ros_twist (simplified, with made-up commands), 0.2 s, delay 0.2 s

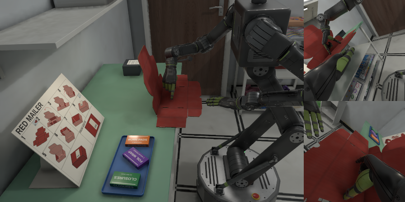R 401 -37 833, 1 -1 -100, 7 100 -1, 73, tips 15 -13 123, 15 106 123, 6 44 74, -10 40 66, -22 39 60. L 131 71 766, 21 -20 -96, -70 66 -29, 30, tips 56 -104 75, 27 -144 97, 4 -153 102, -18 -145 97, -40 -121 88. Base. Camera 308 1133 1517, 16 -83 -53, -99 -13 -8

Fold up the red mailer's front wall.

right_twist: {linear: {x: 0.000, y: 0.000, z: 0.000}, angular: {x: 0.00, y: 0.00, z: 0.00}}
right_gripper: {position: 0.071}
right_thumb: {thumb_x: 0.000, thumb_y: 0.000, thumb_z: 0.000}
right_index: {index_x: 0.000, index_y: 0.000, index_z: 0.000}
right_middle: {middle_x: 0.000, middle_y: 0.000, middle_z: 0.000}
right_ring: {ring_x: 0.000, ring_y: 0.000, ring_z: 0.000}
right_little: {little_x: 0.000, little_y: 0.000, little_z: 0.000}
left_twist: {linear: {x: 0.101, y: -0.025, z: -0.002}, angular: {x: 0.00, y: 0.00, z: 0.00}}
left_gripper: {position: 0.030}
left_thumb: {thumb_x: 0.000, thumb_y: 0.000, thumb_z: 0.000}
left_index: {index_x: 0.000, index_y: 0.000, index_z: 0.000}
left_middle: {middle_x: 0.000, middle_y: 0.000, middle_z: 0.000}
left_ring: {ring_x: 0.000, ring_y: 0.000, ring_z: 0.000}
left_little: {little_x: 0.000, little_y: 0.000, little_z: 0.000}
cmd_vel: {linear: {x: 0.000, y: 0.000}, angular: {z: 0.00}}
